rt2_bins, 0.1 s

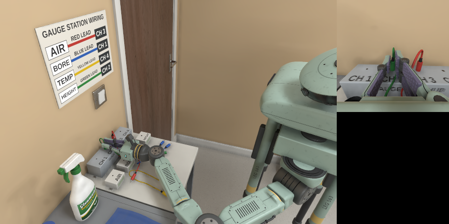R 429 -745 98, 25 -97 -1, -97 -25 2, 11. Base. Camera 933 -78 780, -70 -46 -54, -55 83 0

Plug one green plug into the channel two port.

0 127 128 129 128 128 128 255 128 128 128
